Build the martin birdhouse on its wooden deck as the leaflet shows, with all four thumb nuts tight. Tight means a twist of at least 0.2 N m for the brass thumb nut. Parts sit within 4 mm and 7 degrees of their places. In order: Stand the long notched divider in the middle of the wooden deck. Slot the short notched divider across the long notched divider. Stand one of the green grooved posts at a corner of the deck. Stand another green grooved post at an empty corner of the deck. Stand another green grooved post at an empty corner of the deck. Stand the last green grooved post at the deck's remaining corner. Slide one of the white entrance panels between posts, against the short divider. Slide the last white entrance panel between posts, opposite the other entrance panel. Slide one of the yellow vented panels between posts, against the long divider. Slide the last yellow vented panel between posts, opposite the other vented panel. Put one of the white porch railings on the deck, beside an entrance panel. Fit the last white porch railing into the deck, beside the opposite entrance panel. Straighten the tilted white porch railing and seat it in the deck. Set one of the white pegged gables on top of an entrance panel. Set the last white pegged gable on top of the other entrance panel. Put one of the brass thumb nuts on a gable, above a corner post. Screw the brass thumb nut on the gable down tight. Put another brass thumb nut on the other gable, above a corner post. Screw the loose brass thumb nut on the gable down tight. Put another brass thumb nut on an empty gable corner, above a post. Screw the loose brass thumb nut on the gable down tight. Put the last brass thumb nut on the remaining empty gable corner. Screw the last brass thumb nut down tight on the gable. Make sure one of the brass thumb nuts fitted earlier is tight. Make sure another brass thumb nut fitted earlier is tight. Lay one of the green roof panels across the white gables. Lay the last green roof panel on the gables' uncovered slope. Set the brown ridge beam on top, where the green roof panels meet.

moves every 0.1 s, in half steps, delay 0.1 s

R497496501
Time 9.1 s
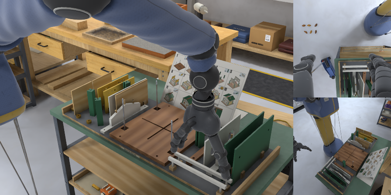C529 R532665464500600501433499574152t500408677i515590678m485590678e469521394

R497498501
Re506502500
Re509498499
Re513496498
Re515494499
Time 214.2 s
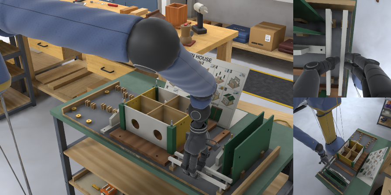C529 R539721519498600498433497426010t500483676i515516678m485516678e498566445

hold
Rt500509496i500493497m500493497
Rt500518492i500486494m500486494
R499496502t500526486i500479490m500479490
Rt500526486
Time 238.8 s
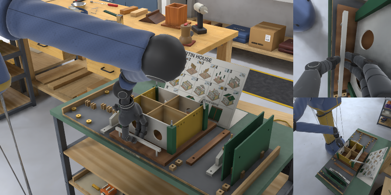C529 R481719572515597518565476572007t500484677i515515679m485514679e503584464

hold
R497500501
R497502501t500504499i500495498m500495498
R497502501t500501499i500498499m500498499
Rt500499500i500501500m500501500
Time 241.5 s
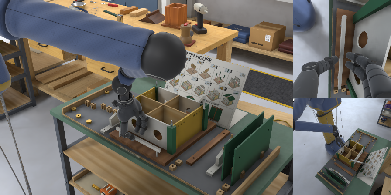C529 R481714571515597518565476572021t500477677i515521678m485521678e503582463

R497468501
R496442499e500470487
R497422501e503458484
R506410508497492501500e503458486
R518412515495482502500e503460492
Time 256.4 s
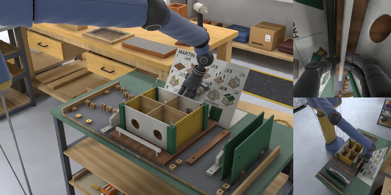C529 R536719641464593505436479426008t500484677i515514678m485515678e497583564

hold
hold
R495498496
R493498495
hold
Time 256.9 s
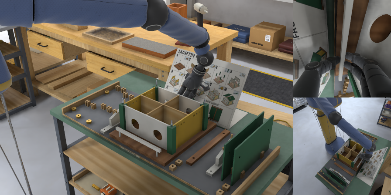C529 R536719641464593505436479426008t500484676i515514678m485515678e497583563

hold
hold
Rt500503499i500498499m500497498
Rt500501500i500499500m500500501
Rt500498500i500502500m500501500
Rt500497500i500503500m500503500
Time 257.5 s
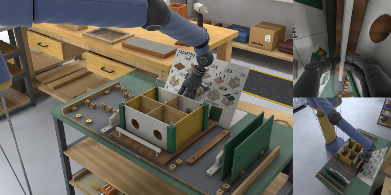C529 R536719641464593505436479426009t500484677i515515678m485516679e497583563

Rt500496500i500504500m500504499
Rt500495500i500504500m500505500
Ri500503500
Rt500498500i500502500m500502500
hold
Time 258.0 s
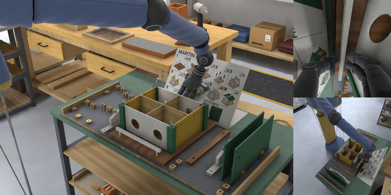C529 R536719640464593505436479426020t500478677i515520678m485521679e497583564

Ri500501500
R496496499
R497496501
hold
hold
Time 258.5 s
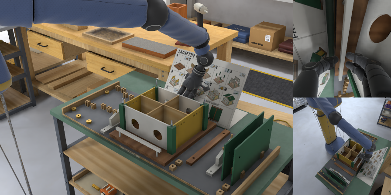C529 R536719641464593505436479426021t500478677i515521678m485521678e497584564

R496494499
R496486499
R496480499
R496476499
R496476499
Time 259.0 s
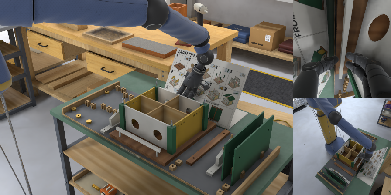C529 R536717641464593505436479426021t500478677i515521678m485521678e498581563

R496478499
R496484499
hold
hold
hold
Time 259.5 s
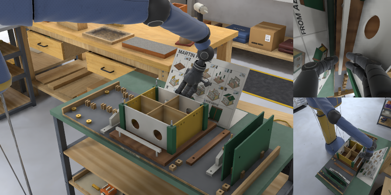C529 R536713641464593505436479426021t500478677i515521678m485521678e499579562

R496484501
R496468501
R496444499
R492424497
R486406497500494500500
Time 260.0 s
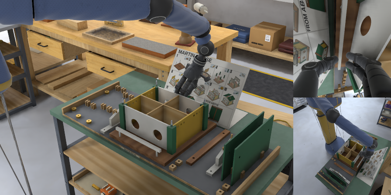C529 R536702641464593505436479426021t500478677i515521678m485521678e502571557

R474404495499486497500i500501500
R460418494499478496500
R447438494501470496500
R441456494502464494500
R441466494500464494500
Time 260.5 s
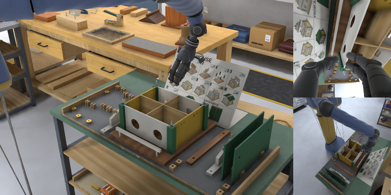C529 R526683639469595498454483413021t500478677i515522678m485521678e506553550

R443472494500464494500
R443474494500464494500t500499500m500501500
R441476494502466494500
R441478494502466494500
R441484494500464494500
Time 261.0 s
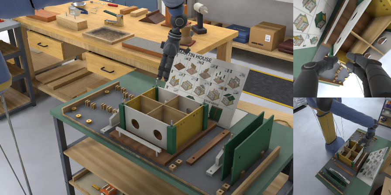C529 R511677637478597491484487402022t500477677i515522678m485522678e505542549

R442490496500464494500i500501500
R441498494500466494500e491478518
R441504494503466492500e491482518
R440510496503464492500e495498515
R441514494502464494500e499522510
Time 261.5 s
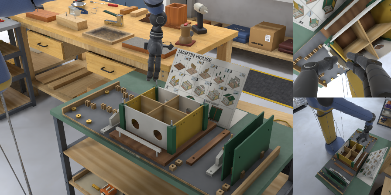C529 R495678636489598486517488402023t500477677i515522678m485522678e503537552

R443516493503466492500e498522512
R443518493501466492500t500499500m500501500e496512518
R440516496501466492500e494504523
R438518495503466492500e491502524
R441522494503464492500e487500529
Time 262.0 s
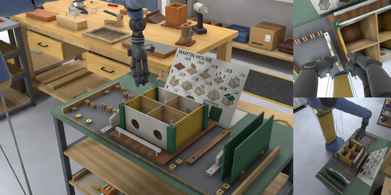C529 R480684634501599486547487413024t500476677i515522678m485523678e502538557

R441526492502466494500t500499500i500501500e486508533
R441536492502466494500e493530525
R445546493503468492500e501560515
R460550494502476494500e499562515
R473544497501484496500e497542514
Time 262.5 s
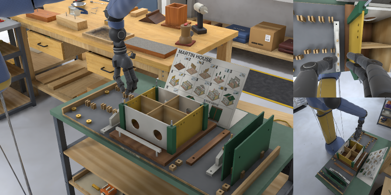C529 R467695632511599490571485431025t500475677i515523678m485523678e500547564

R484532498
R492518499500498500500
R496510499e502522494
R498502499e508526490
hold
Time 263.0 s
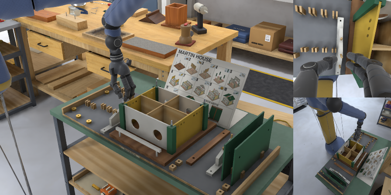C529 R465701632512599490573485433025t500475677i515523678m485523678e500553564

hold
hold
hold
hold
hold
R498498499
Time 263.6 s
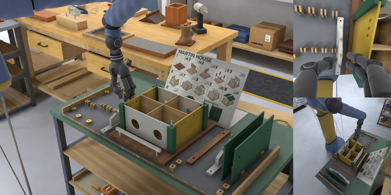C529 R465701632512599490573485433025t500475677i515523678m485523678e500553564

R499498502
hold
hold
hold
R497506501
R499516502
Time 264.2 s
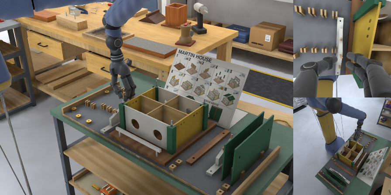C529 R465701632512599490573485433025t500475677i515523678m485523678e500554564

R499528502
R499536502
R498542499
R498542499501500498500e498550499
R498530499e501552490
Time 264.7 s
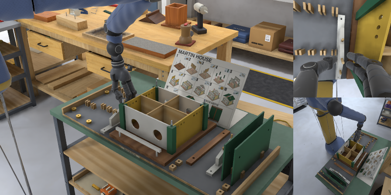C529 R466711633512599490573485433025t500475677i515523678m485523678e499563566

R496520499e502544488
R498508499e504522489
Re502508494
hold
Rt500505500i500496500m500495500
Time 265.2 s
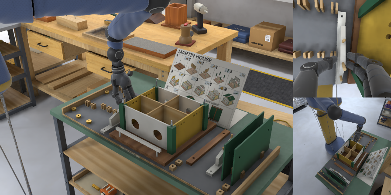C529 R466715633512599490573485433025t500475677i515523678m485523678e500568564

Ri500495500m500494500
Rt500505500m500494500
Rt500505500i500495500m500494500
Rt500505500i500495500m500494500
Rt500505500i500495500m500494499
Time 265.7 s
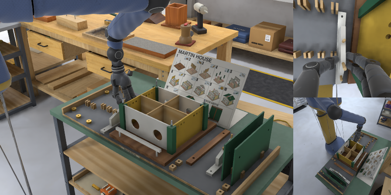C529 R466715633512599490573485433013t500481677i515518678m485516679e500568564

Rt500500499i500495500m500499499
Rt500507497i500496498m500493497
Rt500519491i500487494m500484493
Rt500530484i500480490m500476489
Rt500532483i500477489m500475488
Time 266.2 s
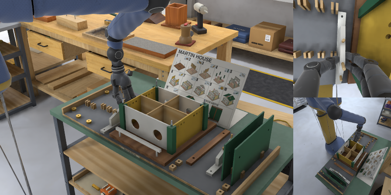C529 R466715633512599490573485433008t500483676i515514678m485514678e500568564

hold
hold
R498492499508500507500
R499482497514500514500
R502458494511500512500
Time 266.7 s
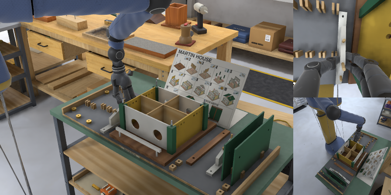C529 R466714633507600495573492433007t500484676i515514677m485514678e503568557

R501432498
R501410504502502501500
R504398501500506500500
R511392500499510502500
R516392497497512501500e508434471
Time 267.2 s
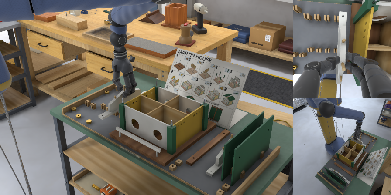C529 R467690632504600498571495430007t500484676i515514677m485514678e506553548

R520394497498514499500e505434474
R527400497498520499500e503440473
R537416496497528501500
R546436497497534501500
R551458495498536499500e501474479
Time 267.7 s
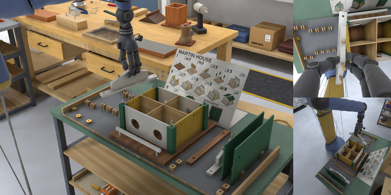C529 R477666631503600496553495416007t500484676i515514677m485514678e507539540

R551476493498536499500e497466490
R551488495498536499500e499478491
R548494496498538499500e502496488
R549498494498538499500
R551496495498536499500
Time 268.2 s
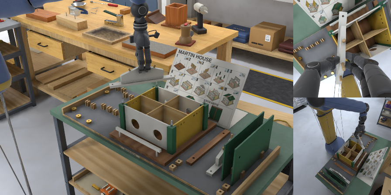C529 R492664629501600494520494402007t500484676i515514677m485514678e508534536

R551498493499536497500
R549498492501536498500
R549496494501536498500
R549496494498538499500
R549498494498538499500
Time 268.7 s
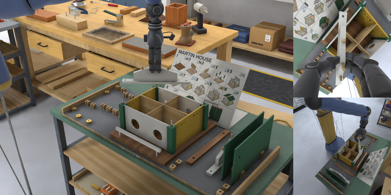C529 R506664627499600493485493401007t500484676i515514677m485514678e509538532

R549500494501536498500
R549498492501536498500
R551498493498536499500e499494504
R551498495498536499500e495482513
R548498496499536497500e498496506
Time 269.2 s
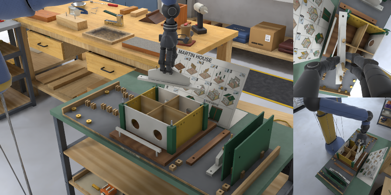C529 R521664626497600493451492413007t500484676i515514677m485514678e509537531

R544506495499534497500e502516501
R541510493500530500500e502524505
R525512496500520500500e502522507
R509512499501510498500e501516504
R500506500
